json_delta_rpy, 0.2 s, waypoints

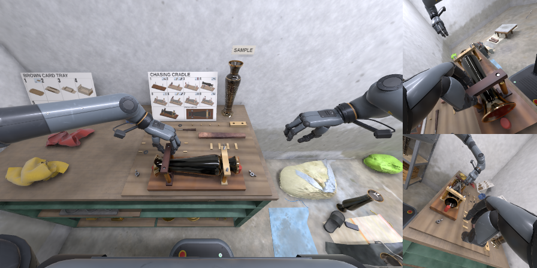R 462 -353 222, 5 23 -97, 17 96 24, 30, tips 17 24 123, 26 70 125, 6 70 125, -13 40 66. L 449 133 158, -10 -3 -99, 0 100 -3, 18, tips 17 -27 123, 25 -62 125, 6 -62 124, -13 -42 57. Base. Head 0 47. Camera 130 0 600, 68 0 -73, 0 -100 0

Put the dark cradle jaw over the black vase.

{"right": {"position": {"x": 0.1, "y": 0.0, "z": -0.1}, "grip": 0.32, "thumb": {"thumb_x": 0.1, "thumb_y": 0.0, "thumb_z": 0.0}, "index": {"index_x": 0.1, "index_y": -0.2, "index_z": 0.0}, "middle": {"middle_x": 0.0, "middle_y": -0.1, "middle_z": 0.0}, "ring": {"ring_x": -0.2, "ring_y": 0.1, "ring_z": -0.4}}, "left": {"position": {"x": 0.1, "y": -0.1, "z": -11.1}, "grip": 0.04, "thumb": {"thumb_x": 3.3, "thumb_y": -25.2, "thumb_z": -8.3}, "index": {"index_x": -1.0, "index_y": 13.8, "index_z": -5.0}, "middle": {"middle_x": 0.0, "middle_y": 12.0, "middle_z": -5.3}, "ring": {"ring_x": 0.1, "ring_y": -0.1, "ring_z": 0.0}}}
